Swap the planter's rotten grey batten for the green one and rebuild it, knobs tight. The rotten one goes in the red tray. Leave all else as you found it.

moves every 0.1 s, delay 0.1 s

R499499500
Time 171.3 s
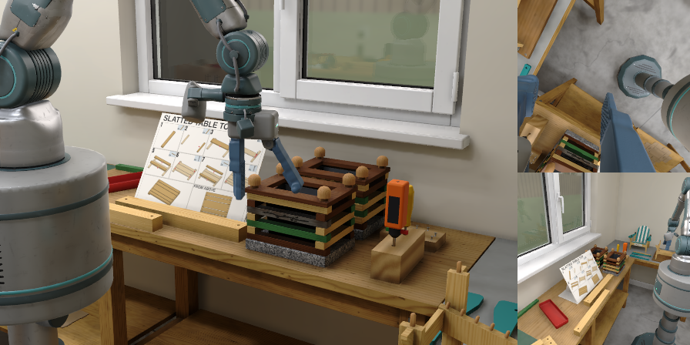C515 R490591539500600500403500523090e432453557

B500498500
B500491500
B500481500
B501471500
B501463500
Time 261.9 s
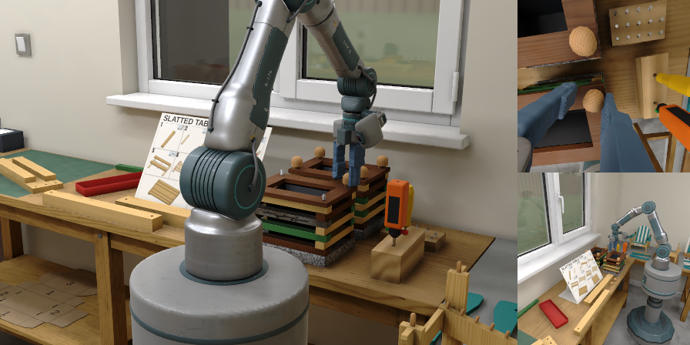C515 R556619652500600499550499413043e509498591

R489501494500562500500
R489500497500564500500
R489499501500563500500
R490499504500563500500
R491499506500564500500
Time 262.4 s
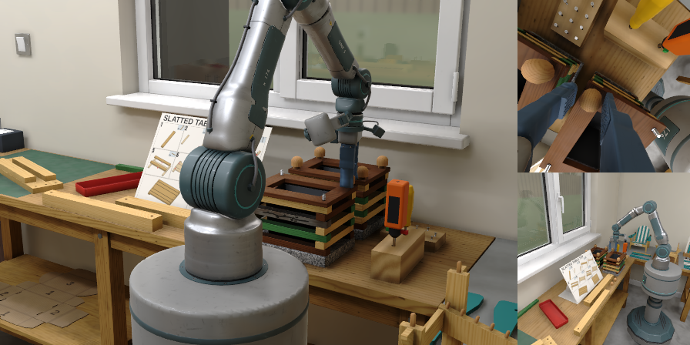C515 R552619651500600500449500414043e507497590

R492499508500564500500
R495498509500563500500
R497499510500563500500
R499499510500563500500
R501499509500563499500
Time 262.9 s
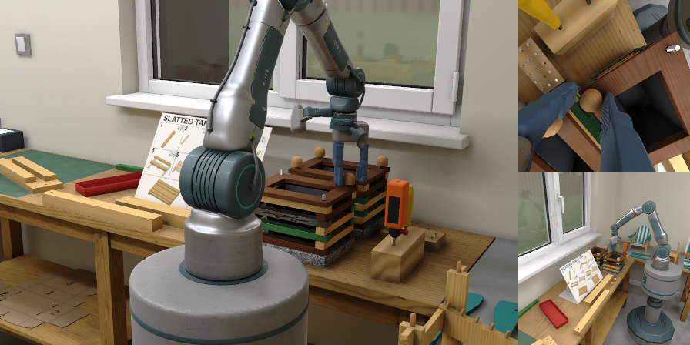C515 R549619656499600500400499509043e507499593

R504498508500563499500
R506499507501563499500
R508499506501564499500
R509499504500564499500
R509498501500563499500
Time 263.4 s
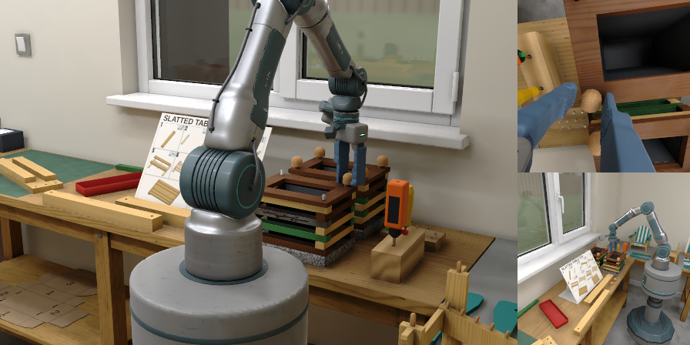C515 R553619660500600500465500594043e509500596

R509498499500563499500
R509499496500563499500
R508499495500563499500
R507499493500563499500
R505498491500563499500
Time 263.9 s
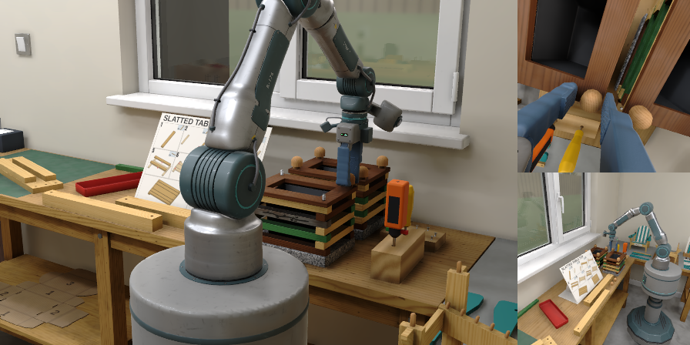C515 R558619659500600500569500573043e511501595

R502498489500563500500
R499498489499561500500
R497499492499548500500
R496499496499532499476
R497499498500516499500
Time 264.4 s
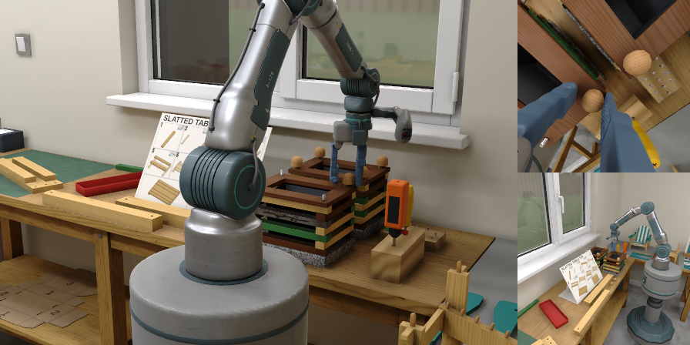C515 R558619655500600500599500483043e511500593

hold
hold
hold
hold
R498498499500495501500
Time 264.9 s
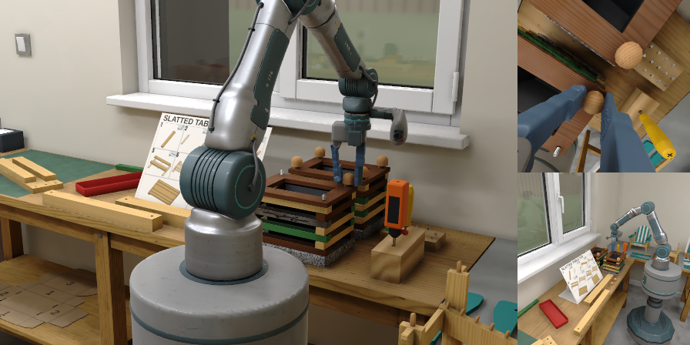C515 R558619655501600500597499474029e510500593

R498498501500476501500
R497497504500454501500
R496497505500441501500
R495497505500438501500
R494497505500438501500
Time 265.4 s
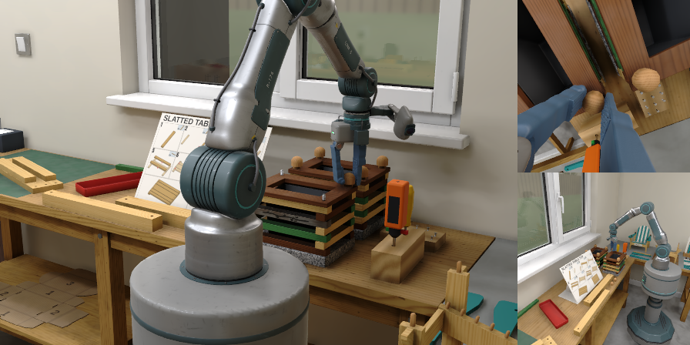C515 R558619658501600500589499545029e510500594

R493497504500438501500
R492497502500438501500
R492497501500439501500
R491497500500439501500
R491497498500438501500
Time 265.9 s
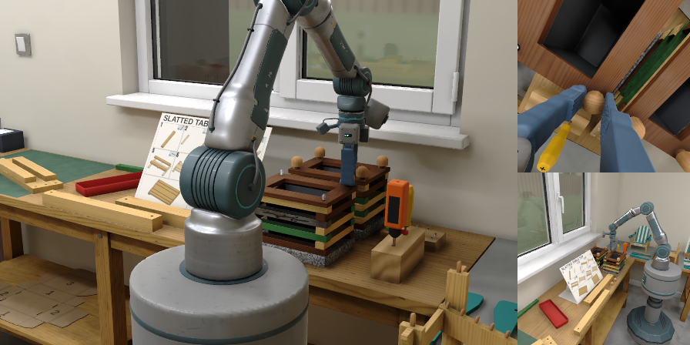C515 R554619659501600501504499600029e509500595

R492497497500438501500
R493497495500439501500
R494497494500439501500
R495496494500439500500
R496496493500439500500
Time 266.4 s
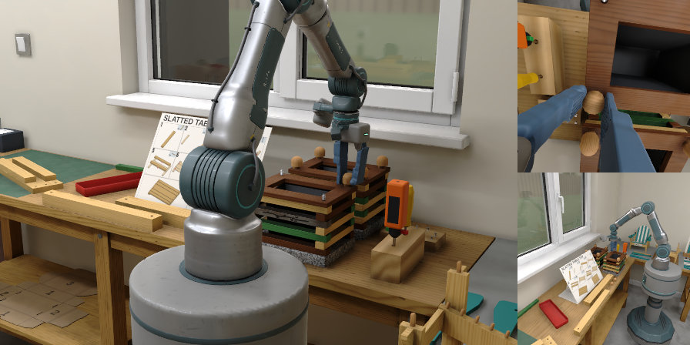C515 R551619657500600500414500552029e507499593

R497496493500439500500
R499496492500439501500
R500496493500439501500
R502496493500440500500
R503496494500440500500
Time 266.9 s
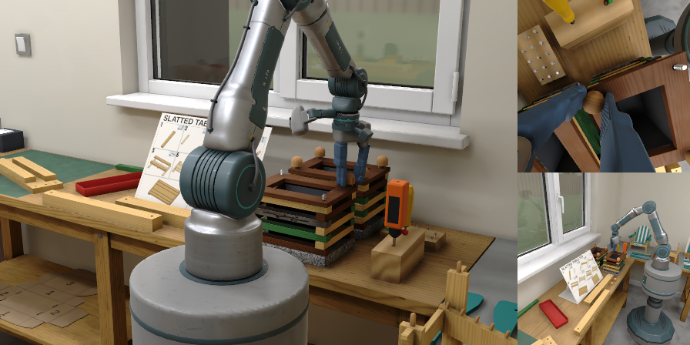C515 R551619653500600500414500449029e507498591

R504496495500440500500
R505496496500439500500
R505496498500439500500
R505496499500439500500
R505496501500440500500
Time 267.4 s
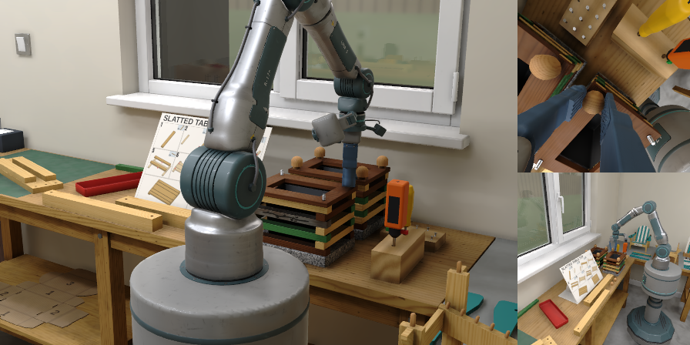C515 R555619652499600500513500401029e509498591

R504495502500444500500
R502496501500463500500
hold
hold
hold
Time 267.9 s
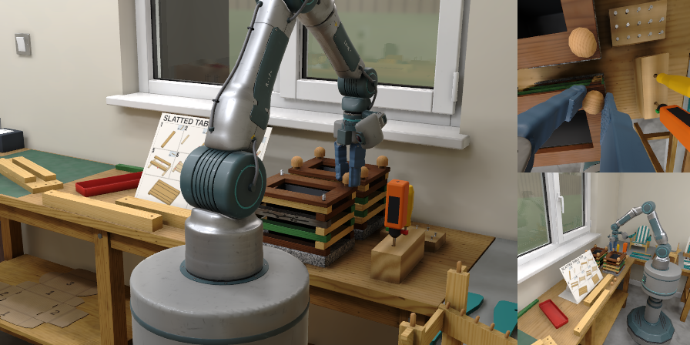C515 R557619653500600499553500415029e510499592

R497496499500500500514
hold
hold
hold
R497499499500514500500
R495500496500537499500
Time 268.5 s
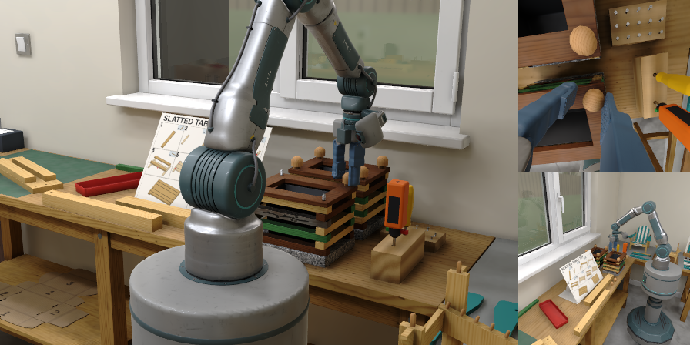C515 R556618652500600499553499415044e509498591

R491501494500556499500
R489500496500563500500
R489499499500564500500
R490499503500564500500
R490499505500563500500
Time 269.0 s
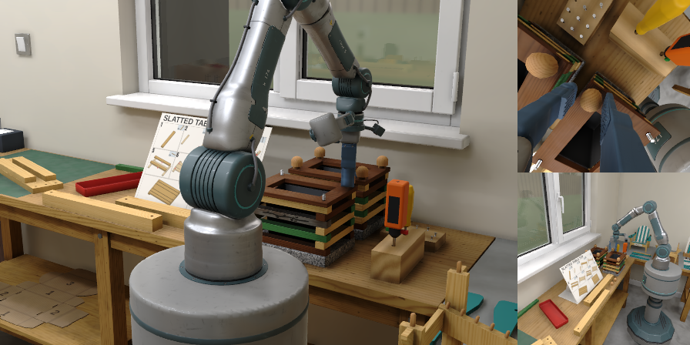C515 R552619651500600499448499414044e507497590

R491499507500563500500
R493499508500563500500
R496499510501564500500
R498499510501564500500
R500498509500563500500
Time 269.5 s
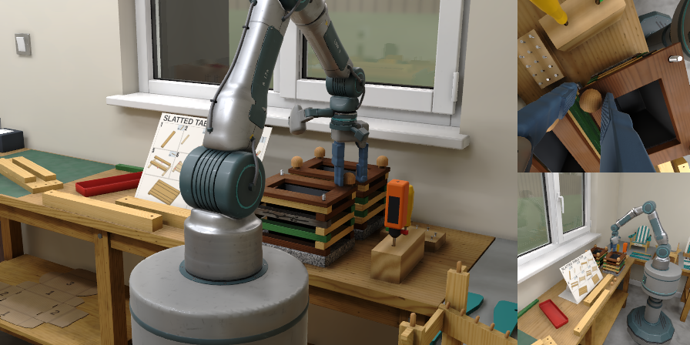C515 R549619656500600500400500498044e507498593

R503498509500563499500
R505498508500563499500
R506499506500563499500
R508499505500563499500
R509499503500563499500
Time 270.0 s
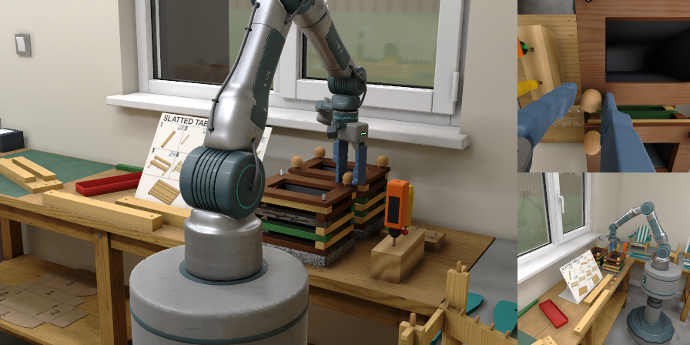C515 R552619660500600500454500589044e509500596

R510498501501563499500
R509499497500563499500
R509499495500564499500
R508499493500564499500
R507498492500563499500
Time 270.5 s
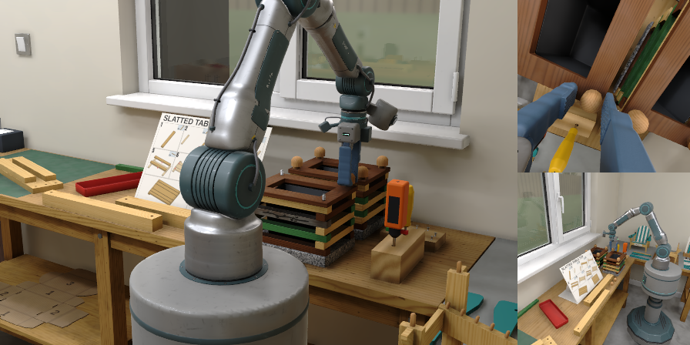C515 R558619659500600500569500572044e511501595

R503498490499563499500
R500499490499563500500
R498499491500555500500
R497498493500540499500
R496498496499523499476
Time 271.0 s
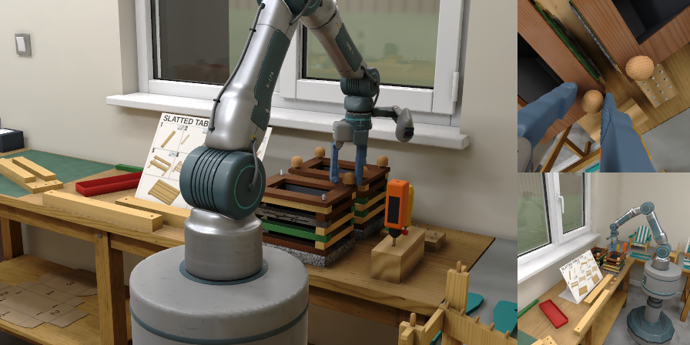C515 R559619655500600500599500488044e511500593

R496499498499510500500
hold
hold
hold
hold
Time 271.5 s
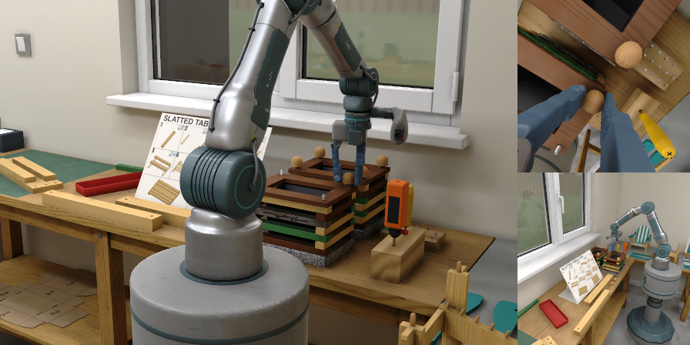C515 R558619655501600500596499474030e510500593

R498499501500487500500
R498498503500464501500
R497498506500446501500
R496498506500439501500
R494498506501438501500
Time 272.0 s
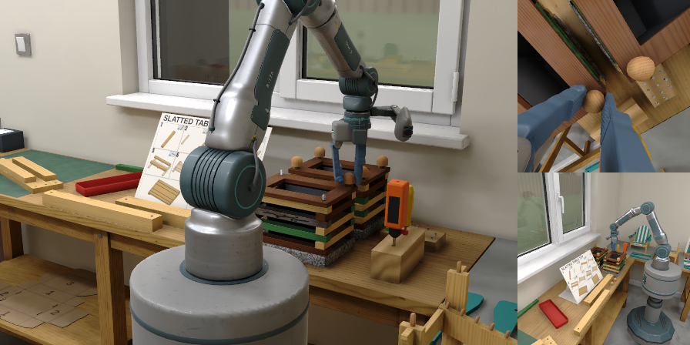C515 R558619657501600499594500535030e511500594

R493498505501438501500
R492498504501438501500
R491498502500439501500
R491498501500439501500
R491498499500438501500
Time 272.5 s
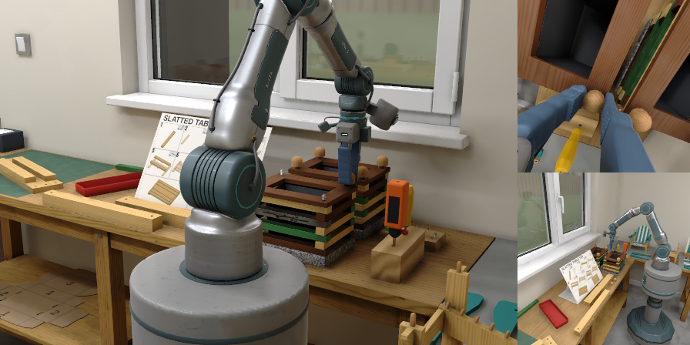C515 R555619659501600500525500597030e509500595

R491497498500438501500
R492497496500439501500
R492497495500439501500
R493497494500439501500
R495497493500440501500
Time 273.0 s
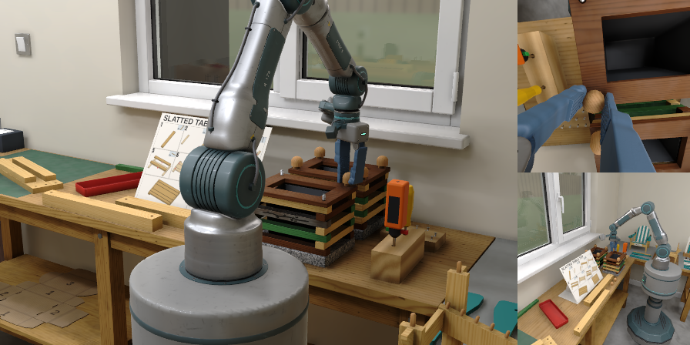C515 R551619658500600500427500568030e507499594

R496497492500440501500
R498497492500440501500
R500497492500439501500
R501497492500440500500
R503497493500440500500
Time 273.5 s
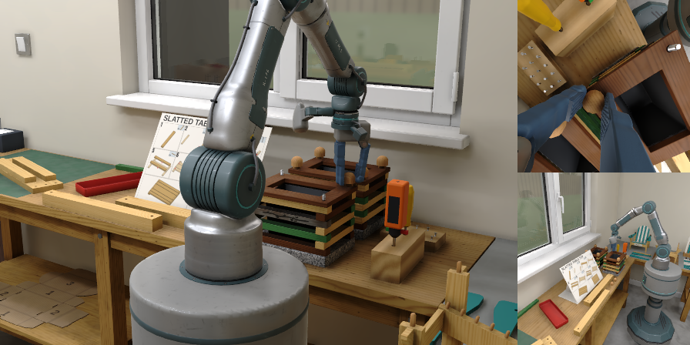C515 R551619654500600500405500468029e507498591

R504497494500440500500
R505497495500439500500
R505496497500439500500
R506496498500440499500
R506496500500440499500
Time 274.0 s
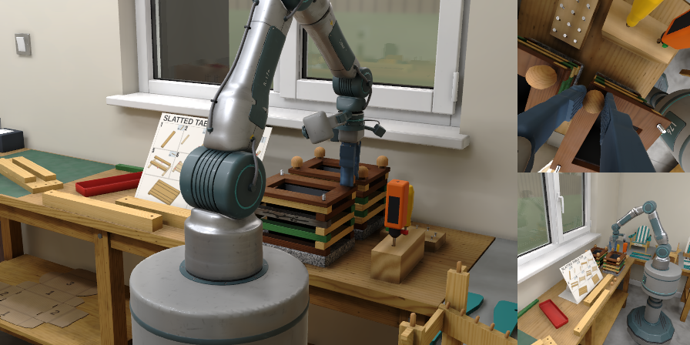C515 R554619652499600500492500400029e508498591

R506496501500439499500
R504496502500452500500
R501496501500475500500
hold
hold
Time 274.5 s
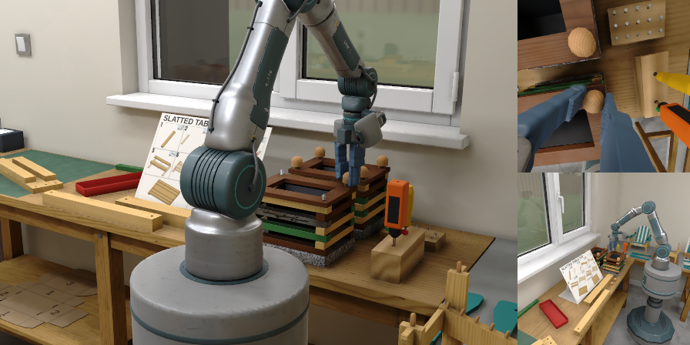C515 R556618652500600499554499416029e509499592

hold
R498496500501500500514
hold
R498496500
hold
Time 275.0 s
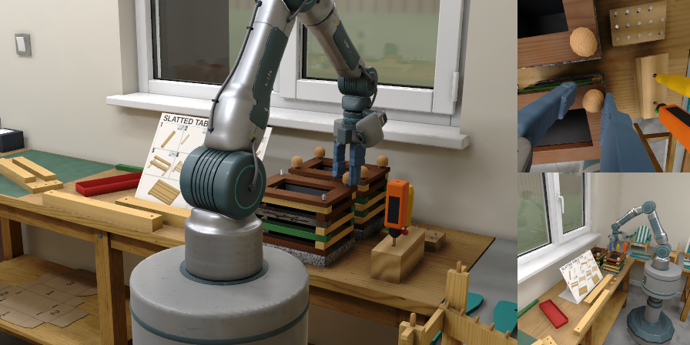C515 R556618652500600500554500416044e509498591

R496499498500514500500
R494501495500538499500
R491501494499556499500
R489500496499563500500
R489499499500564500500
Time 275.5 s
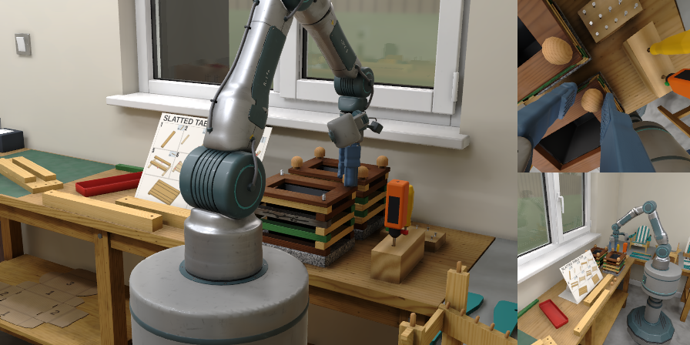C515 R554618651500600499491499400044e508497590

R489499502500564500500
R490499505500563500500
R492499508500563500500
R494499509501563500500
R496498509501563500500
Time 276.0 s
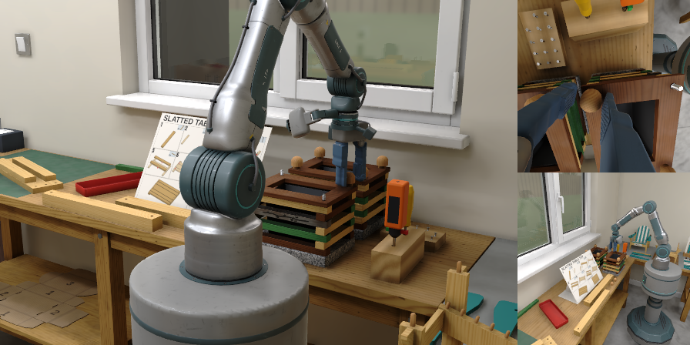C515 R550619654500600500406500465044e506498592

R497499509500563500500
R500499510500564500500
R503499509500564499500
R505498508500563499500
R506498506500563499500
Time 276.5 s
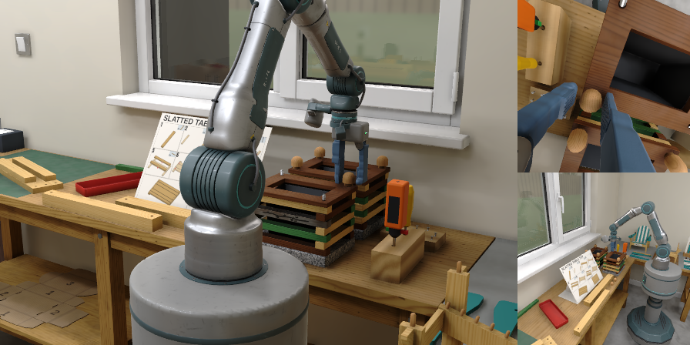C515 R551619659500600500428500569044e508499595

R508499505501563499500
R509499502501563499500
R510499500500563499500
R510498498500563499500
R509499496500563499500
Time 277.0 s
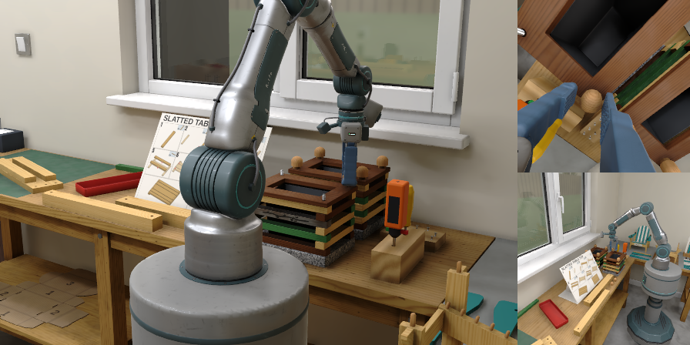C515 R556619660500600500530500595044e510501596

R507498493500563499500
R506499492500563499500
R504499491499563499500
R501499489499564500500
R498498490500555500500
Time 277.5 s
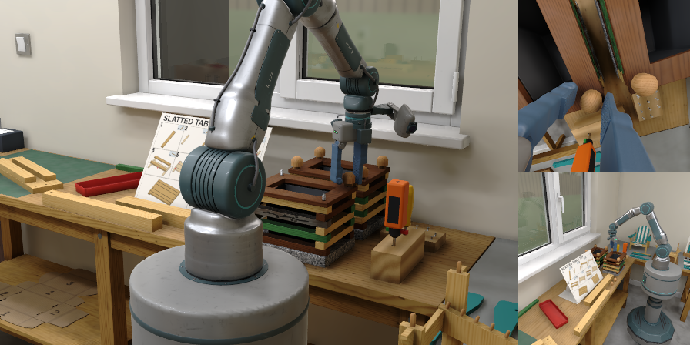C515 R559619656500600500599500514044e511500594

R496498493500540500500
R496498497499523500475
R497499498499510500500
hold
hold
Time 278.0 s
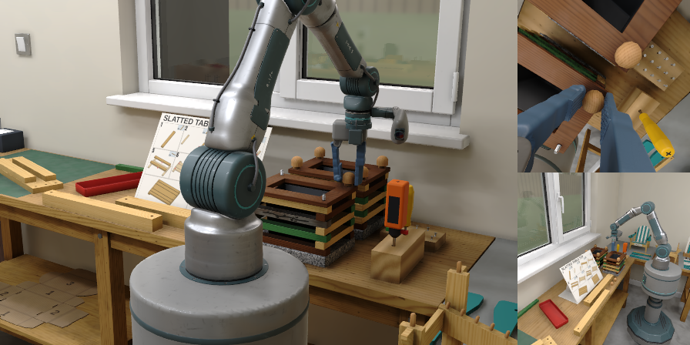C515 R558618655500600500597500474030e510499593

hold
hold
R498499500500487500500
R498498503500464500500
R497498506500446501500
R496498506500439501500
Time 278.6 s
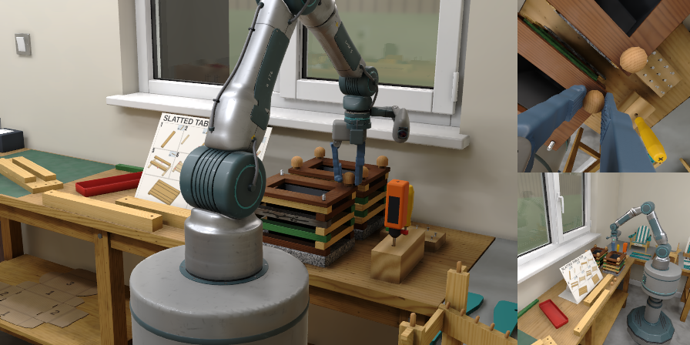C515 R558618656501600500600499504030e511500594

R495498506501438500500
R493498505501438500500
R492498504501439501500
R491498502500439501500
R491498501500438501500
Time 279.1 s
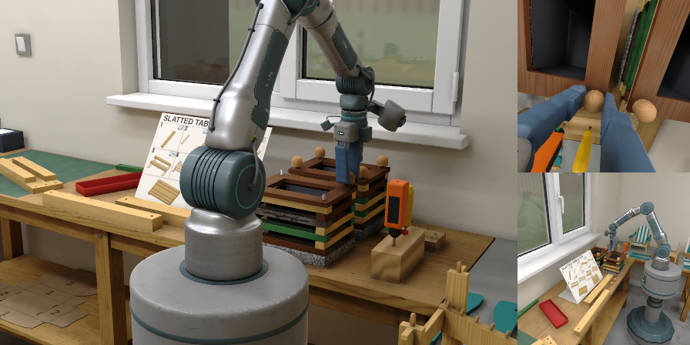C515 R556618659500600500545500589030e510500595

R491497499500438501500
R491497498500439501500
R492497496500439501500
R493497495500439501500
R494497494500440501500
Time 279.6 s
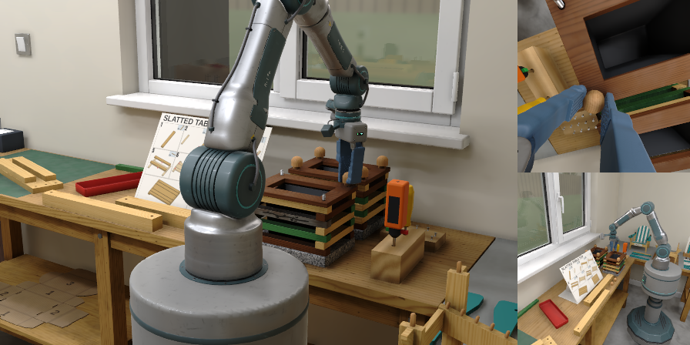C515 R552618658500600500434500575030e508499594

R495497493500440501500
R496497492500439501500
R498497492500439501500
R500497492500440501500
R501497493500440501500
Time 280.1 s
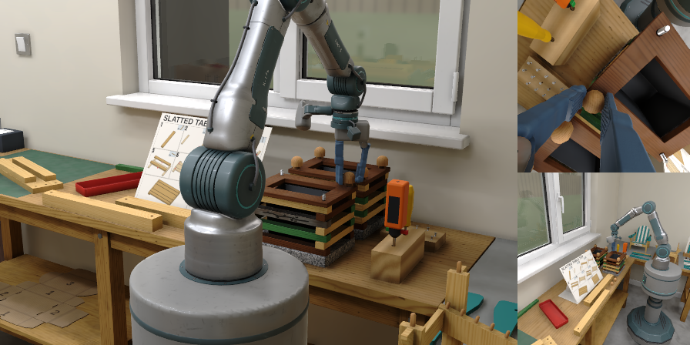C515 R551618655500600500401500489030e507498592

R502497493500440500500
R504497494500440500500
R505496495500440500500
R506496497500439500500
R506496498500439500500
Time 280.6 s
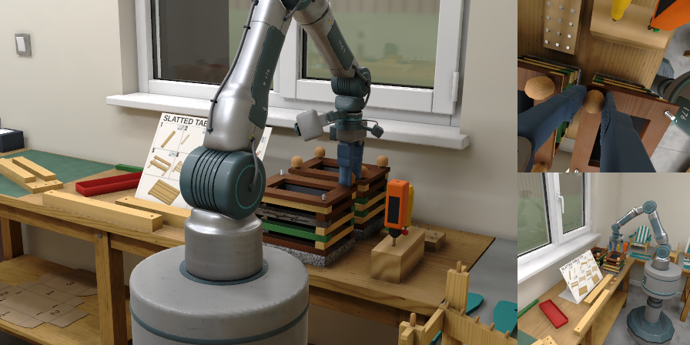C515 R553618652499600500461500408029e508498590

R506496500500440499500
R506496501500440499500
R504496502500452499500
R501496501501475499500
R499496500501493500500
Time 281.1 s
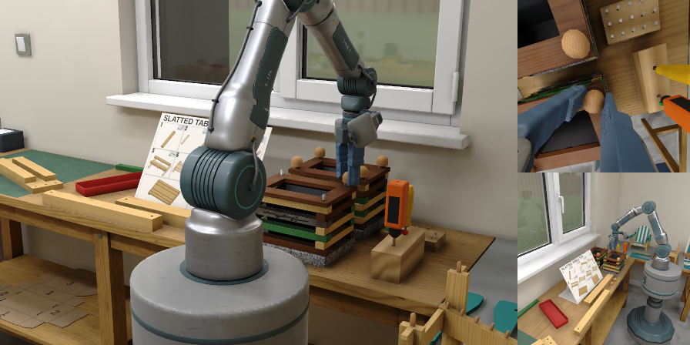C515 R556618652500600499552499414029e509498591

R498496500500499500500
hold
hold
R498496500500500500514
hold
hold
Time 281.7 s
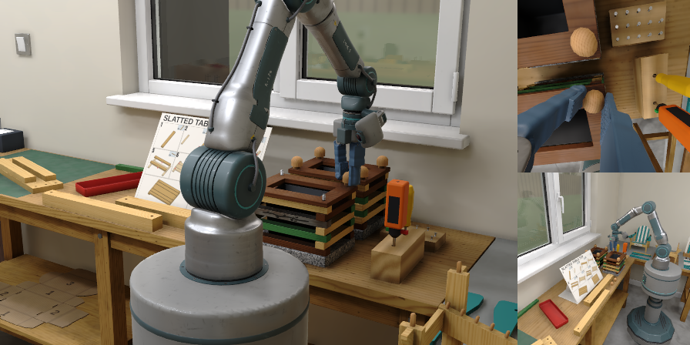C515 R556618652500600499554499416031e509498591

hold
hold
hold
R497499498500514500500
R494501495500536500500
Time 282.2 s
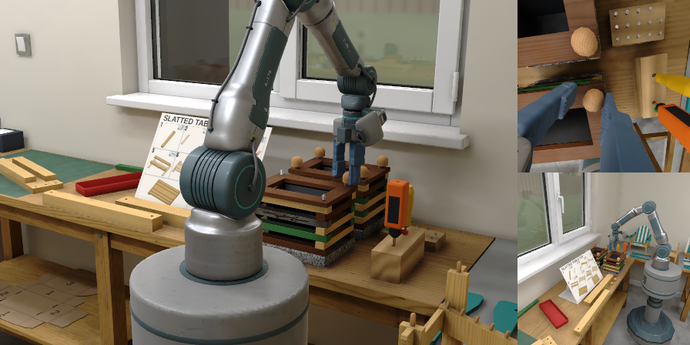C515 R556618652500600499549499413044e509498591

R491501494500553500500
R490500496500559500500
R490499499500560500500
R490499502500560500500
R490499504500560500500
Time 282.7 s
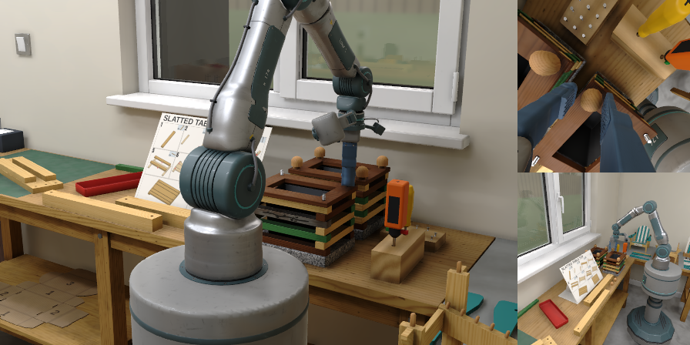C515 R552618651500600500464499407044e507497590

R491499506500560500500
R493499507500560500500
R495498508500560500500
R497498509500559500500
R499499509500559499500
